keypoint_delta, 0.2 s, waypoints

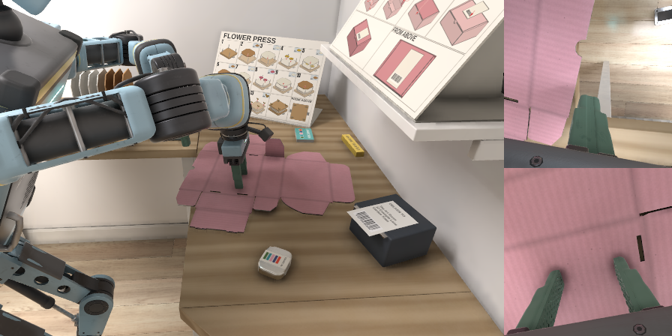R -21 501 765, 12 99 -2, -15 0 -99, 56. L -182 458 882, 13 99 -1, -98 13 14, 0. Base. Camera 517, 1 53 85, 100 -2 0

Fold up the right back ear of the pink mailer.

R487517502497502503497500494 L500500501500500499500500499
